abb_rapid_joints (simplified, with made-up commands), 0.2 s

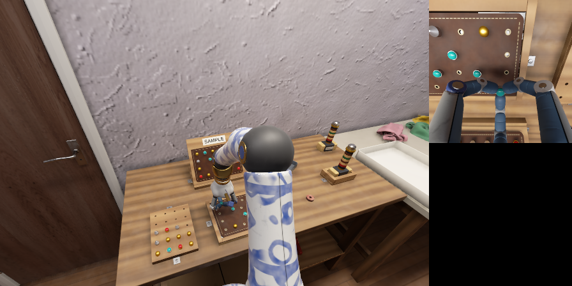R joints 17 31 10 107 -7 43 -61, 499 -67 55, -1 0 -100, 52 86 0, 11, tips 0 -13 131, 12 6 131, -12 7 131. Torso joints 537. Base. Camera 24 123 729, 78 -26 -57, -32 -95 0
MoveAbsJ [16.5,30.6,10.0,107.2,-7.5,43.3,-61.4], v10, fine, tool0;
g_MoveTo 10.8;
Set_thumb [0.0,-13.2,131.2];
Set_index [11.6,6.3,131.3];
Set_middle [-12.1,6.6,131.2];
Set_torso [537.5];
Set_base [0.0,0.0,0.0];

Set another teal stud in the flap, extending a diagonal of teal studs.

MoveAbsJ [21.5,32.7,9.4,103.7,-7.7,44.7,-67.0], v300, fine, tool0;
g_MoveTo 0.0;
Set_thumb [0.0,-5.7,126.0];
Set_index [0.1,-0.1,123.0];
Set_middle [-0.7,0.1,122.9];
Set_base [0.0,0.1,0.0];
